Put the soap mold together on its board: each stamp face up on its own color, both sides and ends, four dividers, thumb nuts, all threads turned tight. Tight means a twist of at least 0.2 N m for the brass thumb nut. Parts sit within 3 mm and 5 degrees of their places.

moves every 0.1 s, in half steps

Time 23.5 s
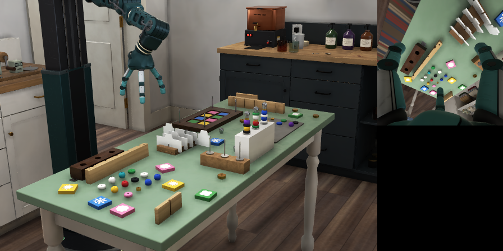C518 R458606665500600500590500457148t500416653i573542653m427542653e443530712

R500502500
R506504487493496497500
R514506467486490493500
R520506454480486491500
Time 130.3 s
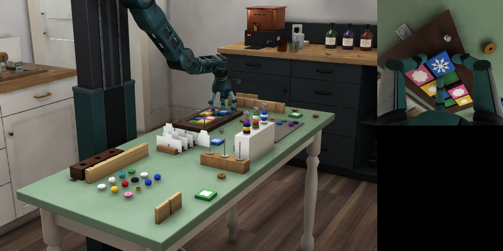C518 R538657786505600497493497400062t500460652i532518652m465520652e489585724

R500492500510502515500t500500501i502501500
R500492500510502515500t500502500
R497494503509500514500i502501500
R494496503507500510500t500501500
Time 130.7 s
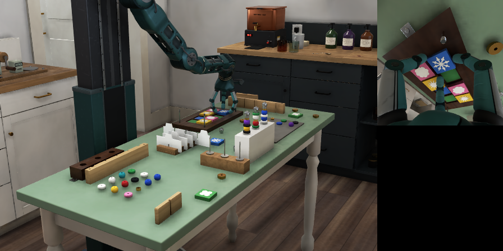C518 R538655786494600504493504400063t500460652i534519652m465520652e492584723

R492500506504500507500
R492502506503500506500
R493500504
hold
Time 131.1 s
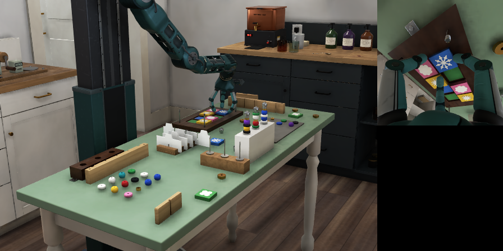C518 R537655787490599507492506400063t500460652i534520652m465520652e493584723

R500498497498500496500
R503494497494500492500
R503486497493500490500
R503482497493500490500
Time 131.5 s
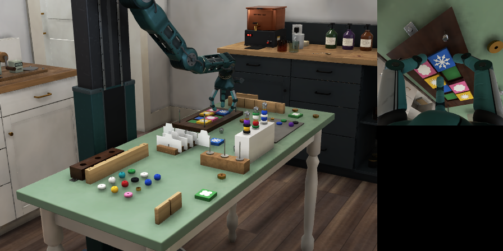C518 R538653787495600504493503400063t500460653i534520652m465520652e492585723

hold
R499498501
hold
hold
hold
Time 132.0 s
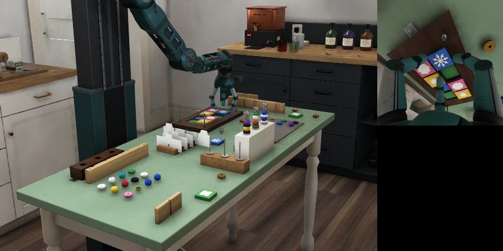C518 R538651786497600502493502400063t500460653i534520652m465520652e491585723

R504490493500502500500t500497500i503502500m497501500
R515476484500506500500
R532464469499510499500
R544456454499514499500
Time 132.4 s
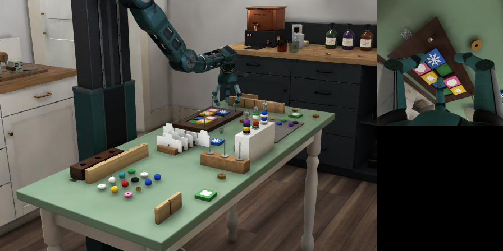C518 R544645781498600502487502401068t500458652i537521652m463521652e492586720

R559454435500520500500
R570458418500524500500
R574462405499528499500
R571466399499528499500
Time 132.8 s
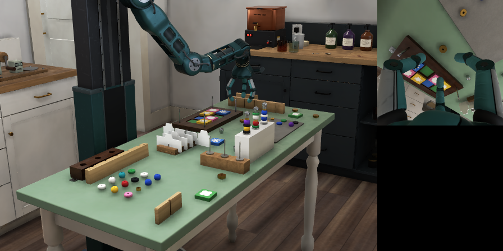C518 R559636762498600503468502405069t500457652i537521652m463521652e496587712

R565468394499528501500
R561470389497530500500
R555468387499530499500
R546468384499528499500
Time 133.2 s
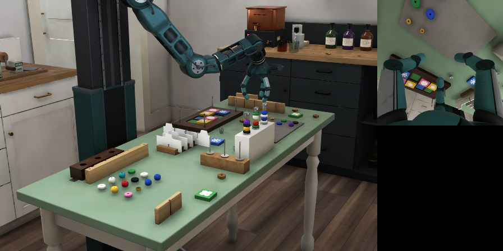C518 R571630741499600503451502413069t500457652i537521652m463521652e501588702

R541468382497528500500
R534468380497530500500
R528466378499530499500
R521466376499528499500
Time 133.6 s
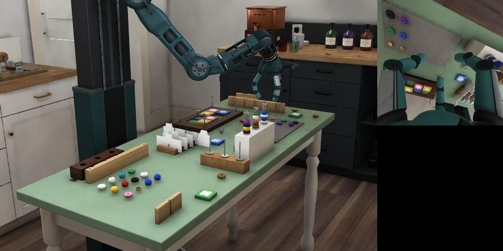C518 R580621711500600503431502428069t500457652i537521652m463521652e504587691

R515466377499530501500
R508466375499530501500
R501466374497530500500
R494470376497530500500
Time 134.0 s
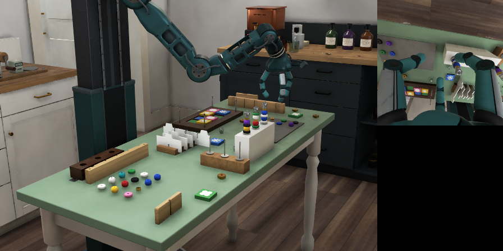C518 R582614683500600502416501446069t500457652i537521652m463521652e506586680

R485490376499530499500
R478512375499530499500
R471528376497530500500
R466536379499530501500
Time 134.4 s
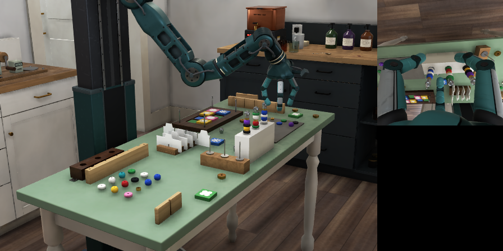C518 R578615658501600502407501464069t500457652i537521652m463521652e503588669

R459542384499530501500
R453540387497530500500
R446540388497530500500
R439540390497530500500
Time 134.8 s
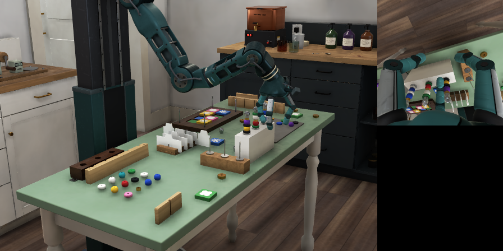C518 R569624632500600501401501486069t500457652i537521652m463521652e495591660

R432542394497530500500
R428540399499530499500
R422540402500530500500
R418540406499530501500
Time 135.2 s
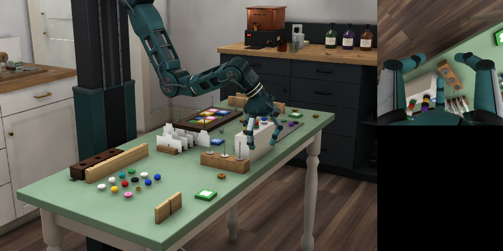C518 R552634606501600501401500512069t500457652i537521652m463521652e485594654

R411542413499532501500
R406542419497532500500
R402540423497532500500
R401540430499530501500
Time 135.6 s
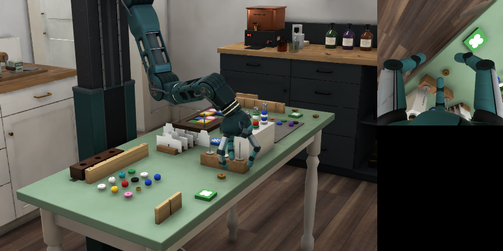C518 R531643588501600500407500536069t500457652i537521652m463521652e476596650

R405536440499526501500
R415532453499524501500
R431526465499520501500
R444522475497516500500
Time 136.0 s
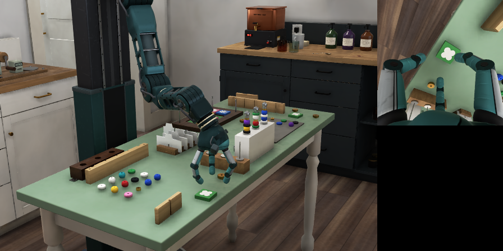C518 R514650578500600500414500551069t500457652i537521652m463521652e469597648

R461518485499510501500
R479514493499506501500
R491508497
hold
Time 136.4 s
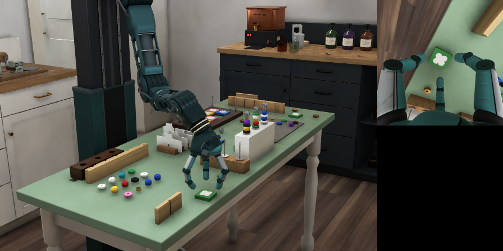C518 R510653576500600500416500554069t500457652i537521652m463521652e467597648

hold
hold
R497500503
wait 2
R497510503501498499500
R496520504501494499500
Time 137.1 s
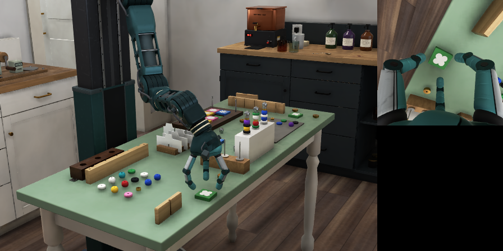C518 R510653576500600500416500554069t500457652i537521652m463521652e467597648

R496524504
R496528504500496500500
R497526503
R497520503t500503500i498499500m502499500
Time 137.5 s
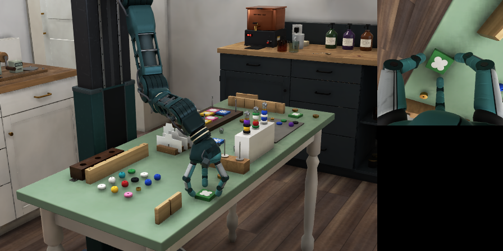C518 R510659577500600500414500551069t500457652i537521652m463521652e467597648

R497514503t500508500i493496500m507496500
R497510503t500506500i496497500m504498500
R499506501t500504499i494497499m506497499
Rt500506498i491495497m509495497
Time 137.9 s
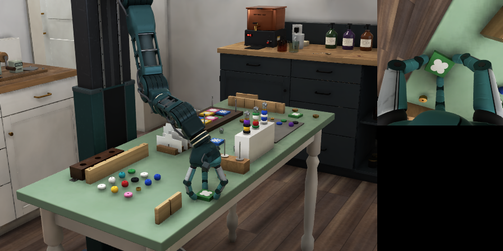C518 R510662577500600500414500551058t500464652i533519652m467519652e467597648

Rt500508498i489493497m512493497
hold
hold
hold
Ri489494497
hold
R497498503
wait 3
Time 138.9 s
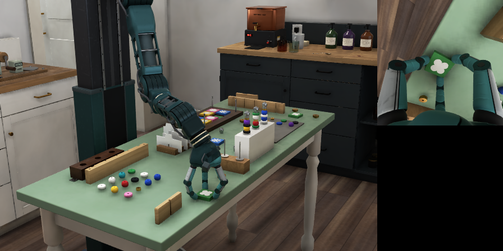C518 R510661577500600500414500551054t500467652i531518652m469518652e467597648

R500484506
R506468508500496500500
R525456521499488499500
R546450538500478497500
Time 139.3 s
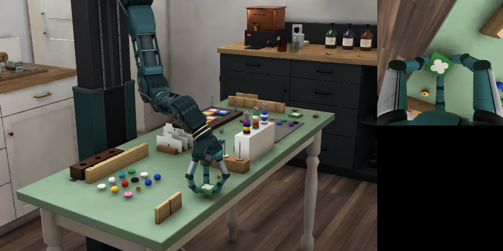C518 R512655578500600500412500547054t500467652i531518652m469518652e467598649

R565446556501470499500
R578440569500464500500
R580436579500460500500
R577434584501458499500
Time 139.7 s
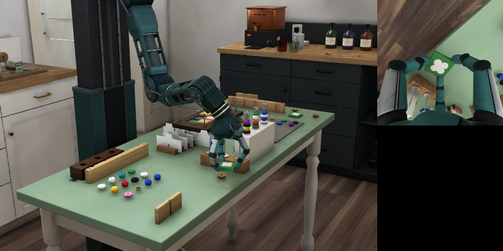C518 R529642592500600500403501523054t500467652i531518652m469518652e472598652

R572434587501458499500
R567434592501458499500
R561434596501458499500
R556432600501456499500
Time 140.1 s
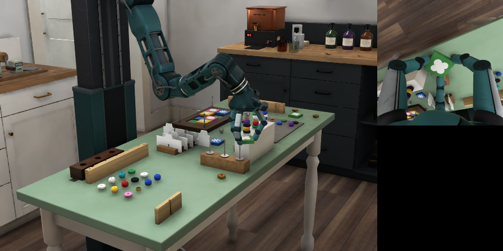C518 R544628612501600500400501491054t500467652i531518652m469518652e480596655

R551434603501456499500i489495497m511495497
R547434605503458497500i489495497m511495497
R540442609503456497500i489495497m511495497
R534454615503454500500i489495497m511495497
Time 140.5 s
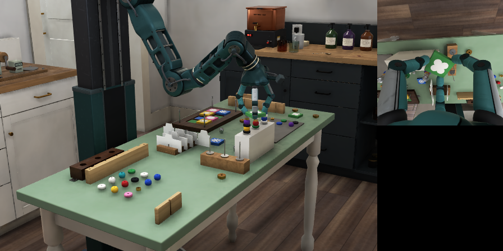C518 R555614635503600501409503458054t500467652i531518652m469518652e489594659

R529474624503452500500i489495497m511495497
R522490631501450499500i489495497m511495497
R516500631503450497500i489495497m511495497
R512500633504450496500i489495497m511495497
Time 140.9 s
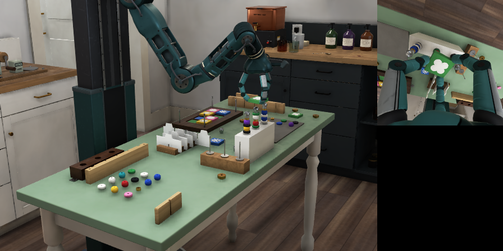C518 R560610659503600502427503431054t500467652i531518652m469518652e494593668

R506498633504452493500i489495497m512495497
R499500632504454493500i489495497m512495497
R485514629504452496500i489495497m512495497
R471532624503450500500i489496497m511495497
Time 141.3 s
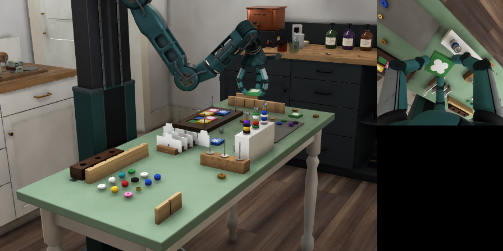C518 R560611692505600506462507408054t500467652i531518652m469518652e495594679

R459544618501450501500i489496497m512496497
R451548616501450501500i489496497m512496497
R442550610501448501500i489496497m512496497
R436550605499448501500i489496497m512496497
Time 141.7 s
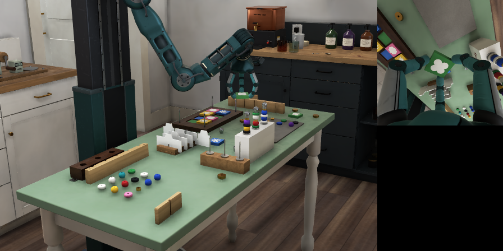C518 R550621717502600507499507400054t500467652i531518652m469518652e490597688

R429552601499448501500i489496497m512496497
R423552595500448503500i489496497m512496497
R416552591501448501500i489496497m512496497
R412552584501446501500i489496497m512496497
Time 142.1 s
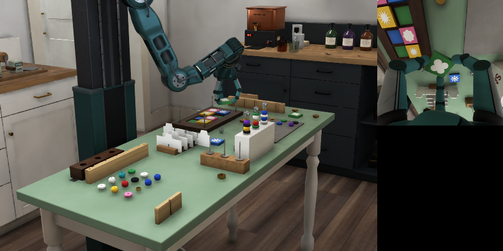C518 R536631735498600506534506406054t500467652i531518652m469518652e482599696

R409552579503446503500i489496497m512496497
R409552573503450503500i489496497m512496497
R414552562501456501500t500505499i488496497m512496497
R423550549501460501500i488496497m512496497
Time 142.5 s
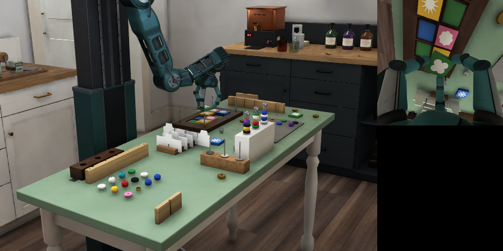C518 R514643753495600505570507429054t500467652i531518652m469518652e476600701

R437544537501468501500i488496497m512496496
R453538527501478501500i489496497m512496496
R471530513501486501500i488496497m512496496
R486522506i488496497m512496497
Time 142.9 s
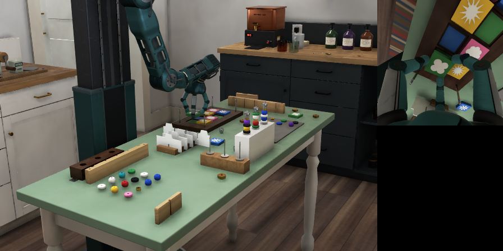C518 R504652759493600504582508443054t500466652i531518652m469518652e473601703

R494512503500498500500i488496497m512496497
Ri488496497m512496497
Ri488496497m512496497
Ri488496497m512496497
Ri488496497m512496497
Ri488496497m512496497
Ri488496497m512496497
R499502501i488496497m512496497
